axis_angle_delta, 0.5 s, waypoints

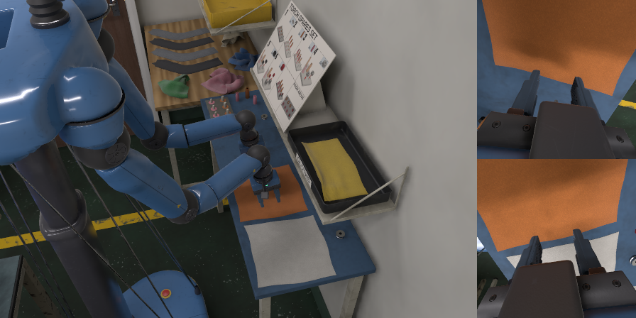R 530 16 65, 18 -1 -98, 98 -8 18, 49. L 544 209 64, 17 -1 -99, -98 8 -17, 49. Base. Camera 182 -937 1196, 18 71 -68, 96 -28 -4

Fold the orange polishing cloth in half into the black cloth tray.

right position: 1.5 0.1 -5.1; rotation: 0.09 1.00 0.00 9.9
left position: 1.5 0.2 -5.1; rotation: 0.09 1.00 0.00 9.6
base: 0.0 0.0 0.0
